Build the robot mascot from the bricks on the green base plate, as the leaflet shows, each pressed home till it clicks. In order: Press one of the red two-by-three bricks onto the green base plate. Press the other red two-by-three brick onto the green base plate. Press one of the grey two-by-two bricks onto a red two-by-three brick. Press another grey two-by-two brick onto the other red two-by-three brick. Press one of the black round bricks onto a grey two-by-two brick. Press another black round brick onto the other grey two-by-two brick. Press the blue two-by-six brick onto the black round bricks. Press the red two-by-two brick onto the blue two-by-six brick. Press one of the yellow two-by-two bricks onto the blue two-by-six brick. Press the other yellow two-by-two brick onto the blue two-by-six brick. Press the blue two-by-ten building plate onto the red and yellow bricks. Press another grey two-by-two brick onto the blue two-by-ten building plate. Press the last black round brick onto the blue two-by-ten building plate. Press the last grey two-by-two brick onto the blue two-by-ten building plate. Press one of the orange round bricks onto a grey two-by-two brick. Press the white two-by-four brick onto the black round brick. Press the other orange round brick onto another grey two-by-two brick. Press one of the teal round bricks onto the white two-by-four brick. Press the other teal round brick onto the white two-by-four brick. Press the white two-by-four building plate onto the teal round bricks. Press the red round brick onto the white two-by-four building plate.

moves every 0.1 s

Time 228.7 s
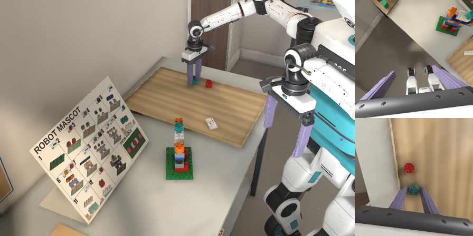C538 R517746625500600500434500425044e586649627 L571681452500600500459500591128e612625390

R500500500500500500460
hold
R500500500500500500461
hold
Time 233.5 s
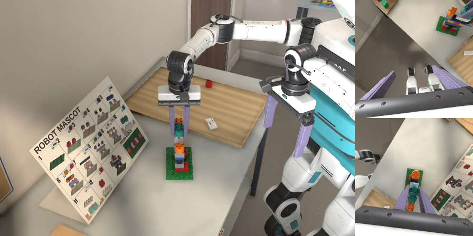C538 R498707491500600499400500498030e535645557 L571681452500600500459500591128e612625390

R500504501
hold
hold
R500502500
R500504500
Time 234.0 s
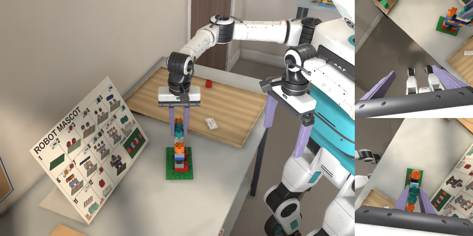C538 R498708491500600499400500498030e535646557 L571681452500600500459500591128e612625390

R500506500
R500507500
R500510500
R500512500
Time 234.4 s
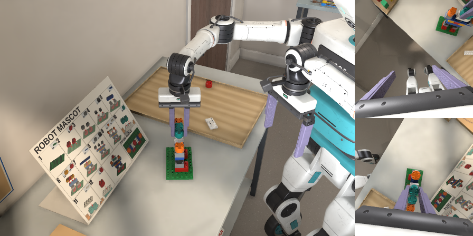C538 R498710491499600499400499498030e535646557 L572681452500600500459500591128e612625390

R500512500
hold
hold
R500506501
R500502501
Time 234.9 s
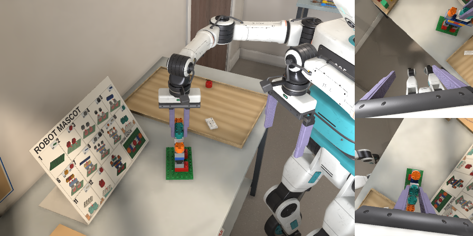C538 R498710491499600499400499498030e535646557 L571682452500600500459500591128e612625390

R500501500
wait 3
R500501500500500500514
hold
hold
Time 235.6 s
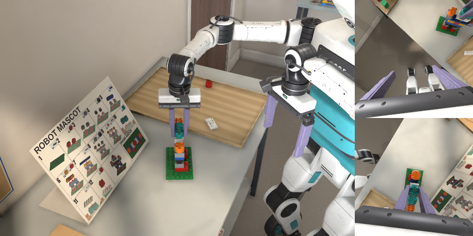C538 R498710491499600499400499498038e535646557 L571681452500600500459500591128e612625390

hold
R500499500
R500494500
R500488501
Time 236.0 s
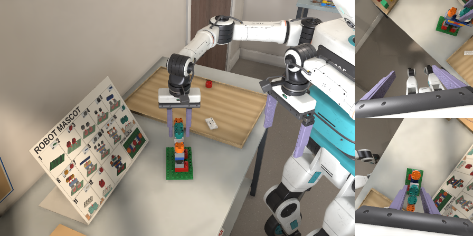C538 R498709491500600499400500498044e535646557 L571681452500600500459500591128e612625390

R502479504500499500500
R506474510500497500500
R514480524500496500500e504489529
R522491538500495499500
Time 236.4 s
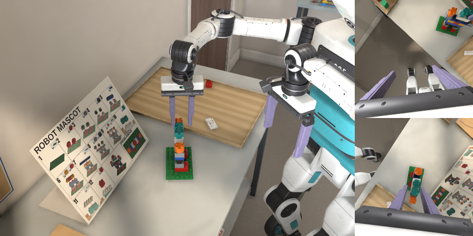C538 R501700497499600499400499494044e536642564 L571681452500600500459500591128e612625390

R525501545500494499500
R526506546500494499500
R526510545501495499500
R526513544501495499500
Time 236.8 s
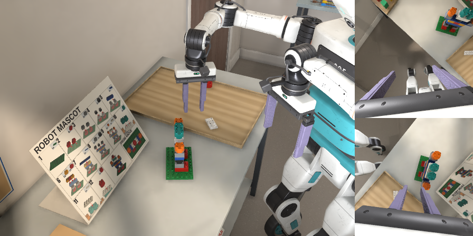C538 R512702516499600499401499486044e542644586 L571681452500600500459500591128e612625390

R525517543501495499500
R525520543500495499500
R524524542500495499500
R522527539501496499500
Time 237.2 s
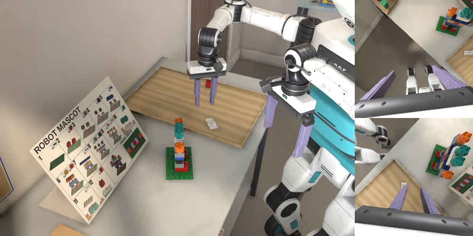C538 R522709533499600499402499479044e554648605 L571681452500600500459500591128e612625390

R520532534501496499500
R517536529501496499500
R512537521501496499500
R507535512500497500500
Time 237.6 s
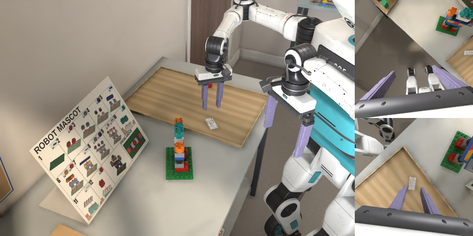C538 R530726548500600500404500472044e564651615 L571681452500600500459500591128e612625390

R504530506
R501524502
R500516500500500500500
R500509500
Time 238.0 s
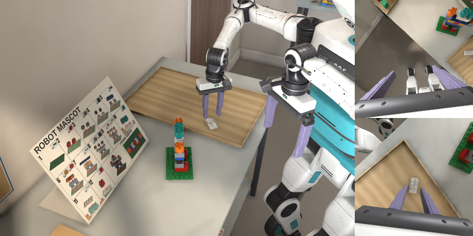C538 R531737550500600500404500471044e565653615 L571681452500600500459500591128e612625390

R500504500
hold
hold
hold
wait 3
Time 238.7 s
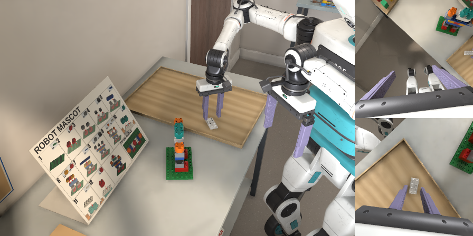C538 R531738550500600500404500471044e565653615 L571681452500600500459500591128e612625390

R500506500
R500513500
R501516500
R500515499e496500497
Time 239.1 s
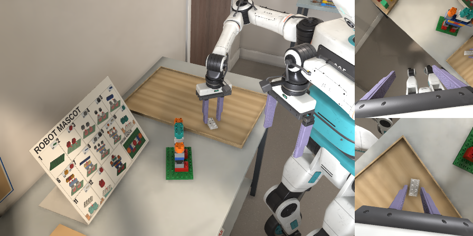C538 R532742550500600500404500471044e564654614 L571681452500600500459500591128e612625390

R500512500
R499507500
R500504500
hold
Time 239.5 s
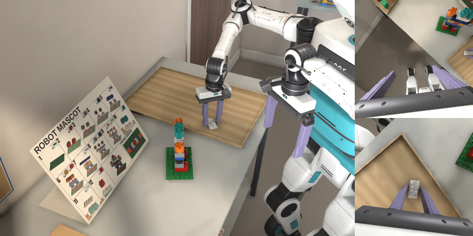C538 R531746549500600500404500471044e563654613 L571681452500600500459500591128e612625390

hold
R500500500500500500460
R500500500500500500460
R500500500500500500460
R500500500500500500464
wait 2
R500499500
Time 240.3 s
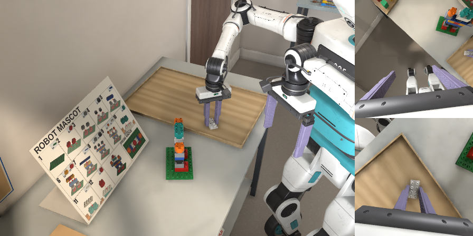C538 R531746549500600500404500471031e563654613 L571681452500600500459500591128e612625390

R500494500
R500487500
R500476500
R499465499500501500500
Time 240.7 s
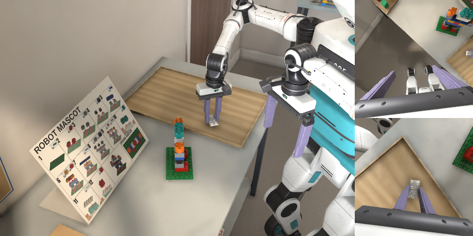C538 R531740549500600500404500471031e564653615 L571681452500600500459500591128e612625390

R496457494500502500500
R493452488501503499500
R489453481501503499500
R484457475500504500500
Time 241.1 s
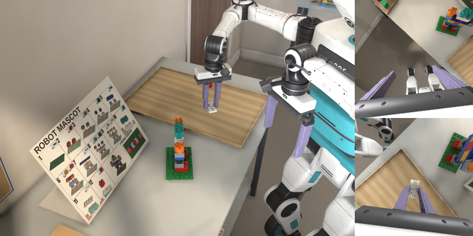C538 R529722546500600500403500474031e561650612 L571681452500600500459500591128e612625390

R480462469500504500500e472489472 Le500501500
R478466464500504500500e470487466
R476471461500505500500e471487462
R475475460500505500500e473489459
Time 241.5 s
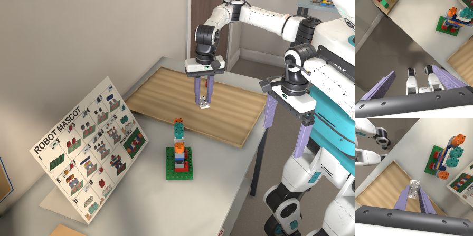C538 R519704529500600500402500482031e548645598 L571681452500600500459500591128e612625390

R474479459500505501500
R474482457500506501500
R473486456499506501500
R473491457499505501500
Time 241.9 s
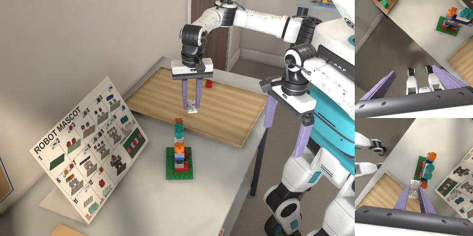C538 R509696513501600500401501489031e539641577 L571681452500600500459500591128e612625390

R475497461500505501500
R479504466500505502500
R486514478499504502500
R492520491499503501500
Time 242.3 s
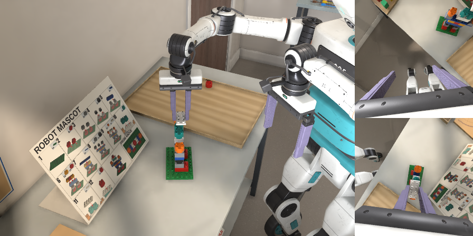C538 R499697496500600500400500497031e536640560 L571681452500600500459500591128e612625390

R497517498
R499510500
R500505500
hold
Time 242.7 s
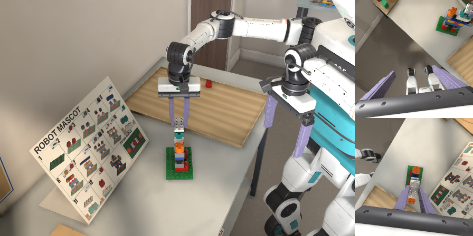C538 R498702495500600500400500499031e535643560 L571681452500600500459500591128e612625390

hold
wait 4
R500503500
R500506500
hold
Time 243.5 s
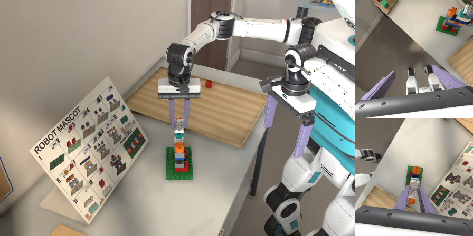C538 R498704495500600500400500499031e535644560 L571681452500600500459500591128e612625390

hold
R500500500
hold
R500501500
R500502500
R500504500
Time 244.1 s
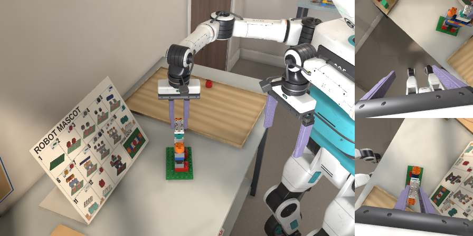C538 R498704495500600500400500499031e535644560 L571681452500600500459500591128e612625390

R500505500
R500507500
R500509500
R500512500
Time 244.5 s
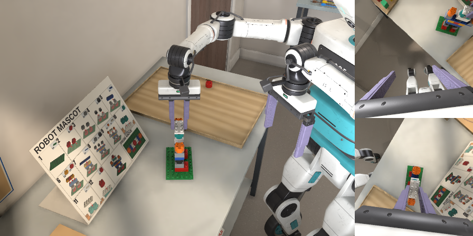C538 R498705495499600499400499499031e535644560 L572681452500600500459500591128e612625390

R500514500
R500516500
R500519500
R500518500
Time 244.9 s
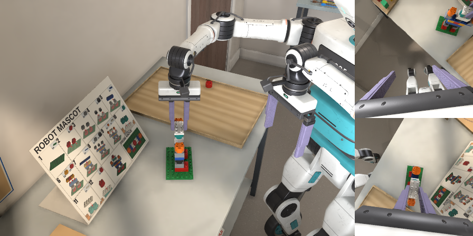C538 R498706495499600499400499499031e535645560 L572681453500600500459500591128e612625390

R500520501
hold
hold
R500511501
R500503501
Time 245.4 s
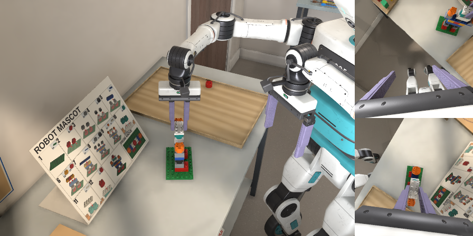C538 R498706495499600499400499499031e535645561 L572682452500600500459500591128e612625390

R501501500
hold
hold
hold
R500501501500500499513
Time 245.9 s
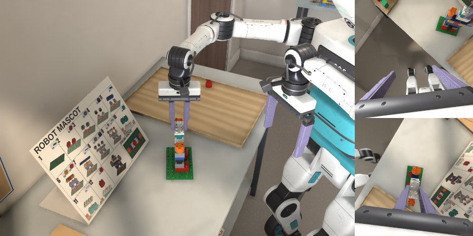C538 R498706495499600499400499499031e535645561 L571681452500600500459500591128e612625390

hold
hold
hold
R500501500
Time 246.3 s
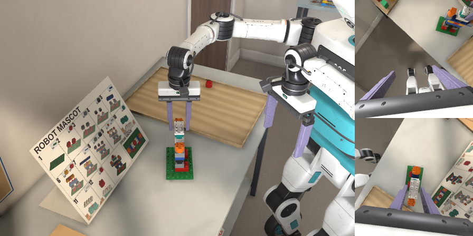C538 R498706495500600499400500499044e535645561 L571681452500600500459500591128e612625390

hold
R500499499
R500495500
R500488501
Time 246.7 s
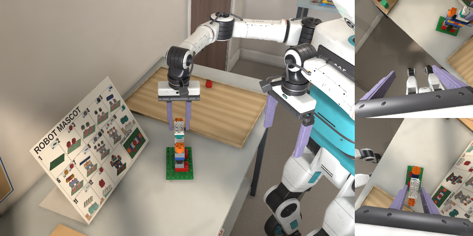C538 R498705495500600499400500499044e535644560 L571681452500600500459500591128e612625390

R502480505
R504475512500502500500
R508480528500503500500
R512490543500503500500e509495544
